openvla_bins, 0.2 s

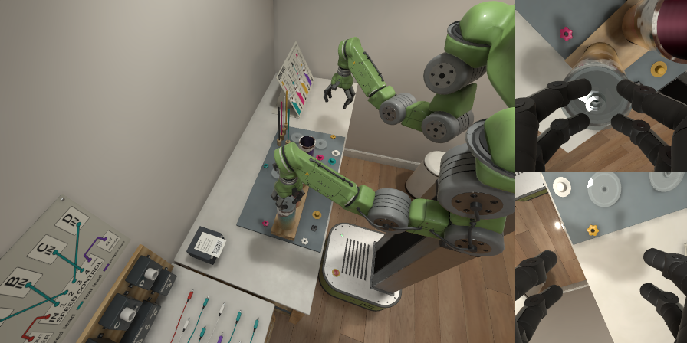R 392 -347 1148, 8 58 81, -79 -45 40, 77, tips 19 -47 146, 18 46 146, -18 46 146, -18 -47 147. L 111 108 873, 8 58 81, 89 -41 20, 22, tips 18 21 145, 18 -17 144, -18 -19 144, -18 18 144. Base. Camera 1022, -8 -58 -81

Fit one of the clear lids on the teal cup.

128 128 128 128 128 128 157 128 128 128 128 128 128 128 128 128 128 128 128 128 127 127 128 128 128 63 128 136 130 128 119 131 128 119 131 128 137 131 128 128 128
